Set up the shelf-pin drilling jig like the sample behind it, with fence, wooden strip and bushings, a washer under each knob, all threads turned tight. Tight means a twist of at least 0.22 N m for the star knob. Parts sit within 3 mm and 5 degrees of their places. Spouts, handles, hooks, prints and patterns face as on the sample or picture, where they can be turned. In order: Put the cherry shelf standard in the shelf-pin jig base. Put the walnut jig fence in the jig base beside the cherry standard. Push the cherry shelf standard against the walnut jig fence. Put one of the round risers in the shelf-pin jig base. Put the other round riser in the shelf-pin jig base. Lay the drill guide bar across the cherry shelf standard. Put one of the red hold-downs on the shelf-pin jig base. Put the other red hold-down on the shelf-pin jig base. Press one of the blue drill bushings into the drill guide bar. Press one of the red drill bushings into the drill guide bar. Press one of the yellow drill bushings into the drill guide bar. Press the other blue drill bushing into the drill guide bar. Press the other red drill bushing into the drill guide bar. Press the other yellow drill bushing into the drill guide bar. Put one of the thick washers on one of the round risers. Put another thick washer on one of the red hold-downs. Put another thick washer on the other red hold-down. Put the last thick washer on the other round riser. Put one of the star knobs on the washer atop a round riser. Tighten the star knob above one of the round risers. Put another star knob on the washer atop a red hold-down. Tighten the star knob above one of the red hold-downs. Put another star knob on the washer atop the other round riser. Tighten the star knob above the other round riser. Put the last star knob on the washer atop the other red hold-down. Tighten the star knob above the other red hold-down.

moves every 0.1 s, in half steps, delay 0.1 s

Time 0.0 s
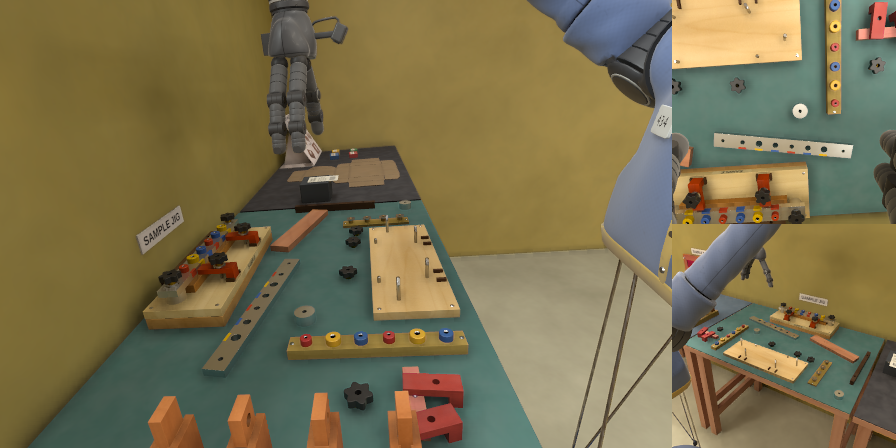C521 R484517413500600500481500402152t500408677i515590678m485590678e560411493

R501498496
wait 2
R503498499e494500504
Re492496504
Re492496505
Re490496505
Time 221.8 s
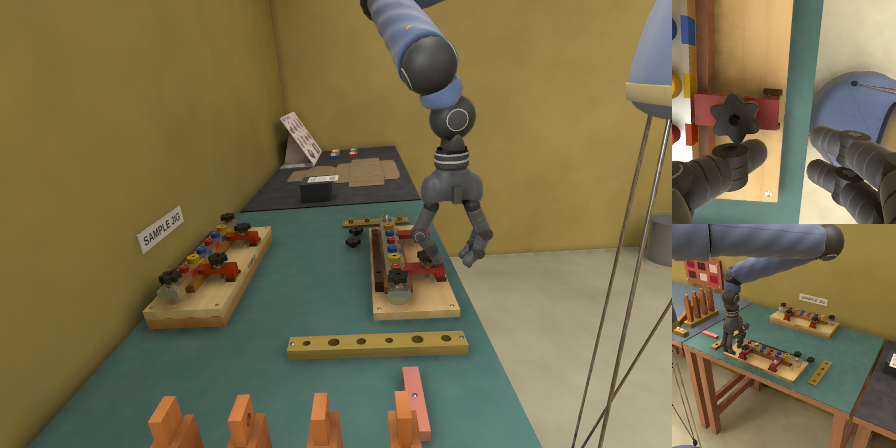C521 R546584419500600500600500496034t500475675i515531678m485531678e535453516

R475500544500494500500t500491502
R490500558500494500500t500494501
R510500555500494500500e545488552
R527498544502494501500
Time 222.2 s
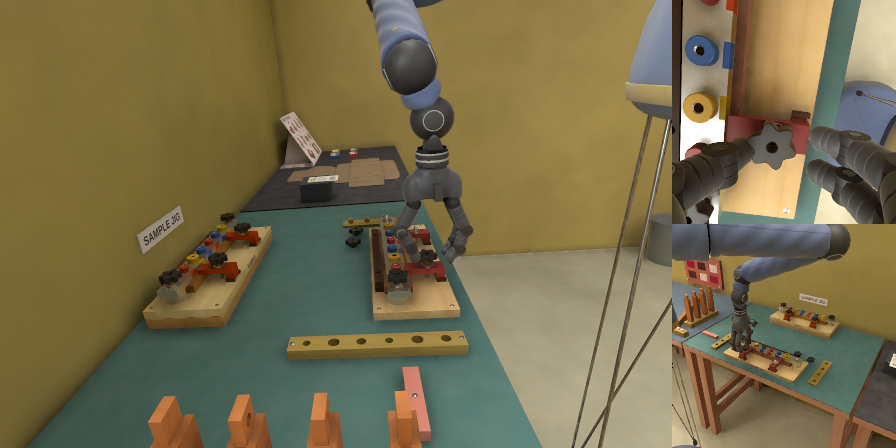C521 R540585428500600500600500502045t500463677i515531678m485531678e543450526

R540496525502494501500t500503499
R548496502500494500500t500505499
R547498483500492500500t500506499
R541498464500492500500t500507499
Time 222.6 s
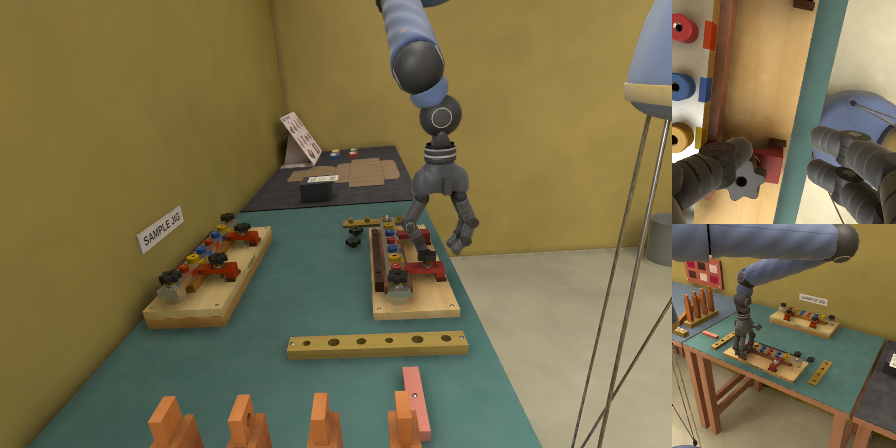C521 R547585434499600500600501506046t500462677i515531678m485531678e546450529

R522498446501490498500t500505499
R500500442501490498500t500502500e458506451
R479500452500492500500
R465498466500492500500t500498501
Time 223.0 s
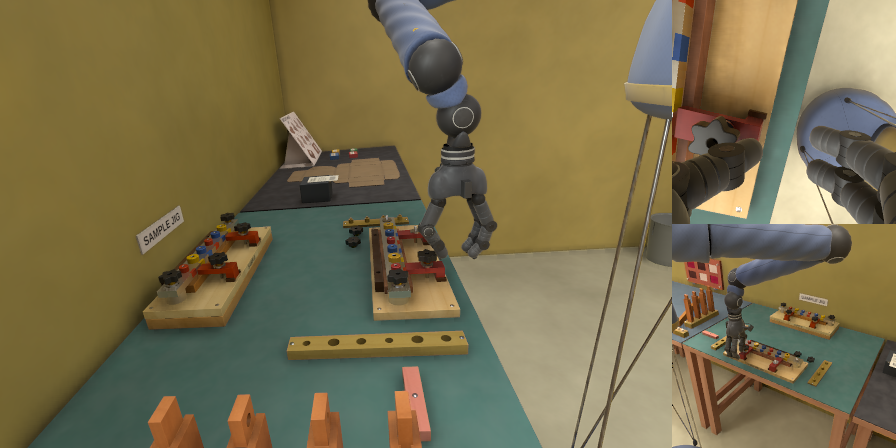C521 R552585425500600500599500512037t500471676i515531678m485531678e539453521

R460498488500492500500t500496501
R457500508500492500500t500495501
R462500529500492500500t500494501
R472498547500494500500
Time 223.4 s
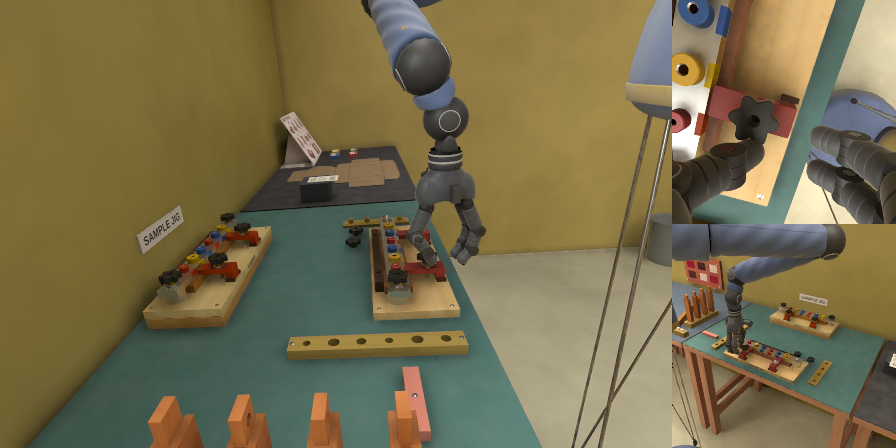C521 R544585421500600500598500518037t500471676i515531678m485531678e536452517

R491498554500494500500t500499500
R509498552500494500500e544486550
R528498540500494500500t500503500
R542498524502494501500t500504499
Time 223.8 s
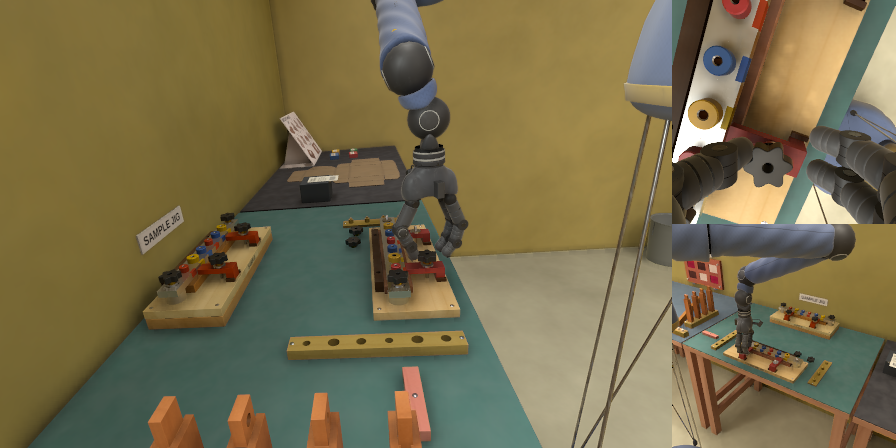C521 R541585432500600500597500523045t500463677i515531678m485531678e544449527

R548498502502492501500t500505499
R549498482500492500500t500507499
R542498460499492497500t500507499
R525500447501490498500
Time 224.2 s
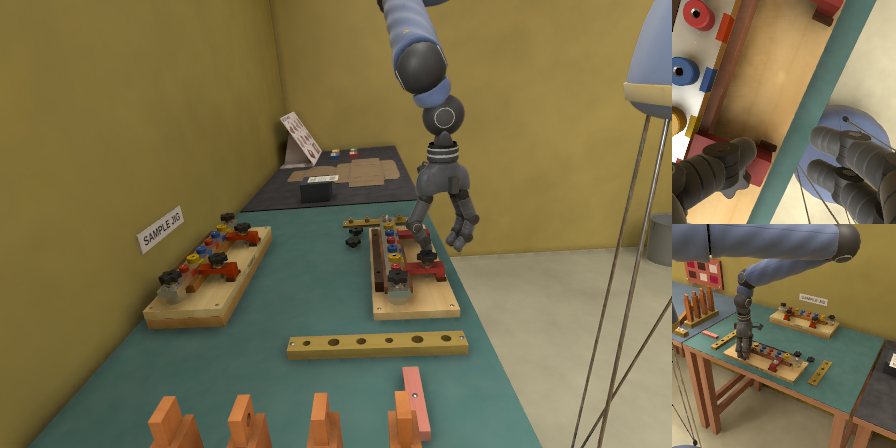C521 R549585435499600500596501527040t500468676i515531678m485531678e547450530

R501500445500490500500
R482500451500490500500t500498500e467500462
R479498469t500497501
R490498486t500496501
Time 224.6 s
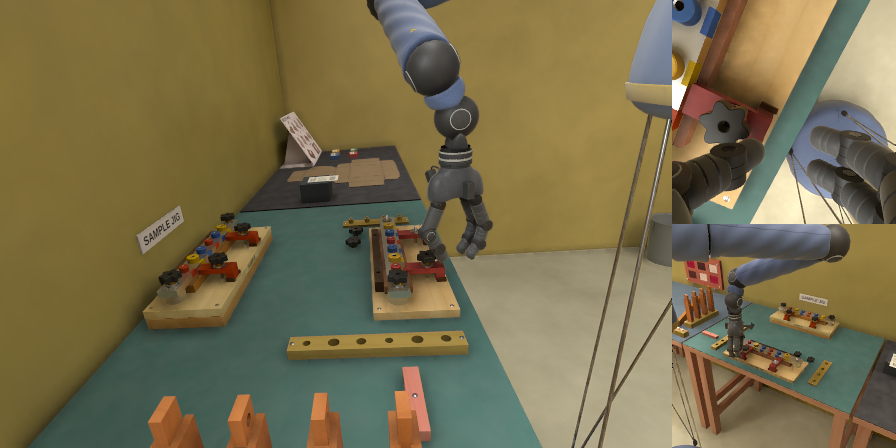C521 R550585424499600500594500534036t500472676i515531678m485531678e538452520

Rt500495501
Rt500495501
Rt500495501
R497498497t500495501
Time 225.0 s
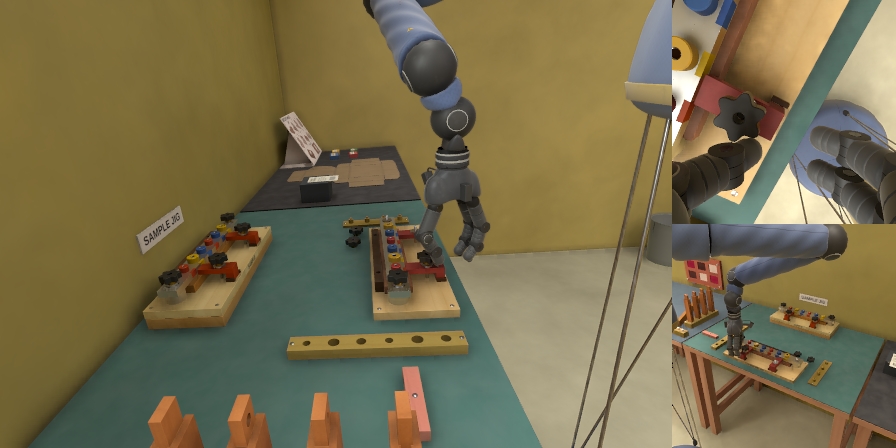C521 R549585423500600500594500534039t500469676i515531678m485531678e537452519

R479498499500496500500
R463498502500494500500
R458498517502494501500
R464498536502494501500
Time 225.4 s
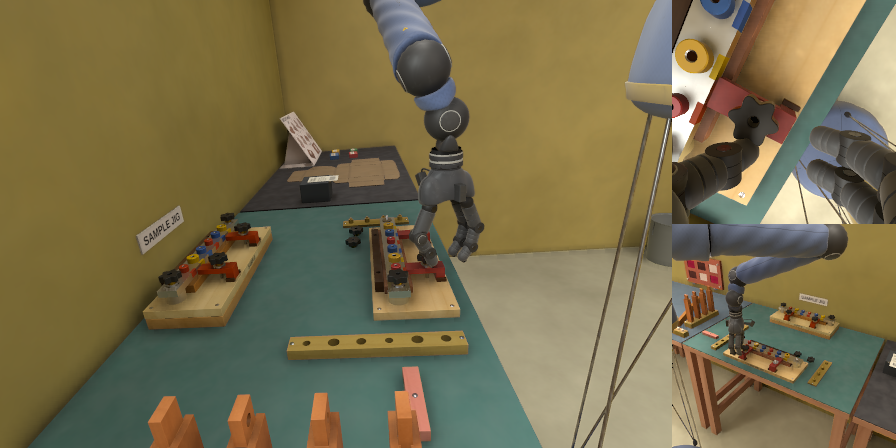C521 R545585423500600500593500537041t500467677i515531678m485531678e537451519

R479498546500492500500
R494498551500492500500
R516498544500494500500t500503499e541492545
R535498532500494500500t500504499e536496536
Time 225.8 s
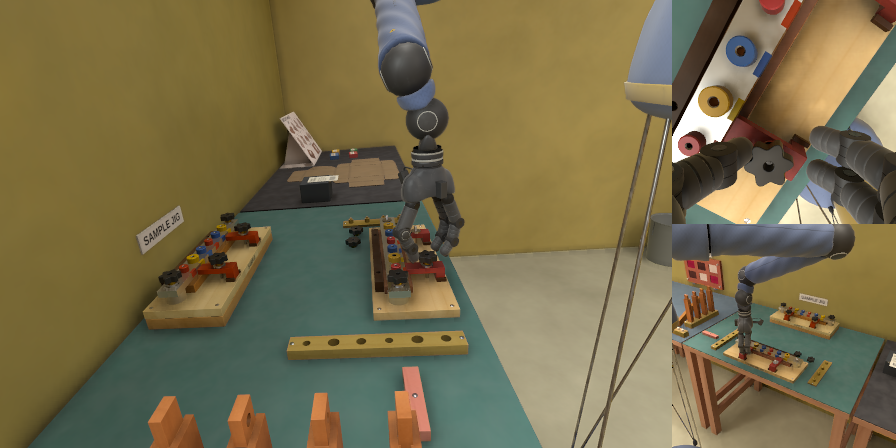C521 R539585432500600500591500542045t500463677i515531678m485531678e543448527

R546498514500492500500t500505499e525502524
R553498496500492500500t500507499
R551498472500492500500t500508499
R539498452501490498500t500505499
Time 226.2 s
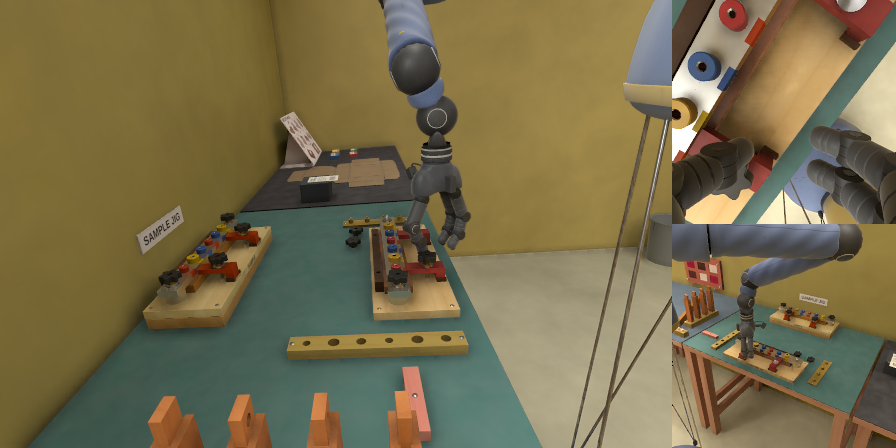C521 R548585437499600500589501546040t500468676i515531678m485531678e547449531

R513500445501490498500
R492500446500490500500t500499500
R474500461500490500500t500497501
R463500478501492498500t500496501e482490479
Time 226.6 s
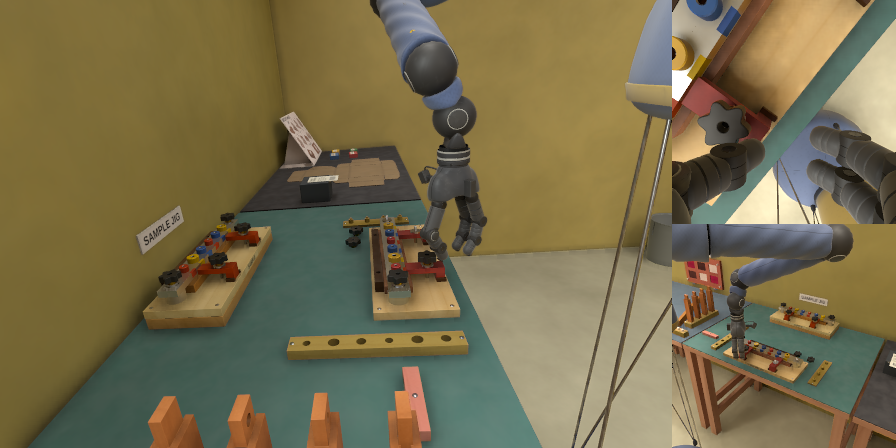C521 R551585427499600500586501551035t500473675i515531678m485531678e540451523

R456498499500492500500t500495501
R454498515500494500500t500493502
R461498524502496501500t500495501
R475498523
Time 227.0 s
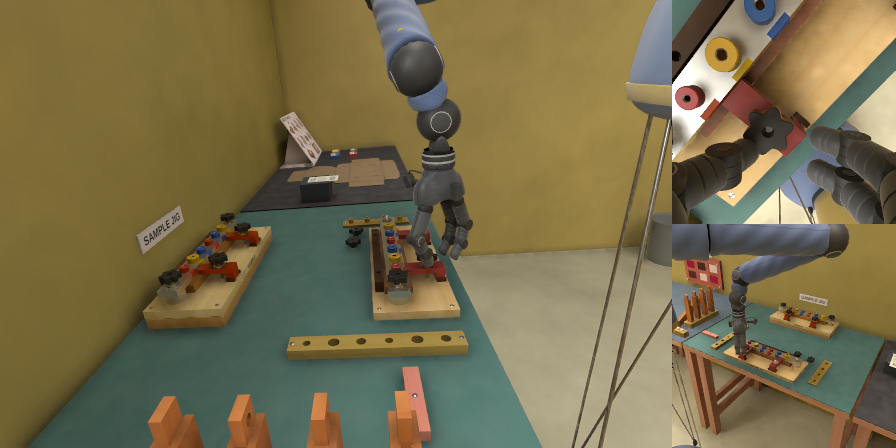C521 R541585426500600500582500557043t500466677i515531678m485531678e539448521

R488500504t500506498i500496499m500496499
R497500486t500513497i500492498m500492498
R499500485t500518495i500488497m500488497
R501500492t500518495i500488497m500488497
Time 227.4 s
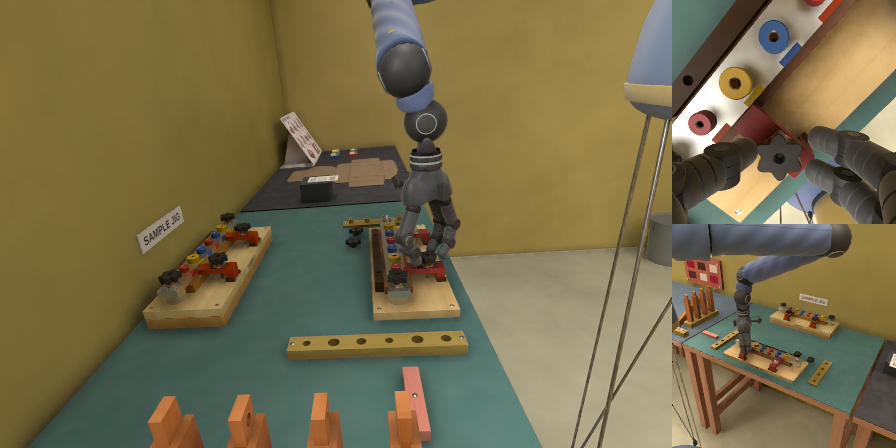C521 R538586427500600500582500557036t500469676i515528677m485528677e538448521

Ri500489497m500490498
Ri500487497m500490498
Rt500515495i500486496m500489497
hold
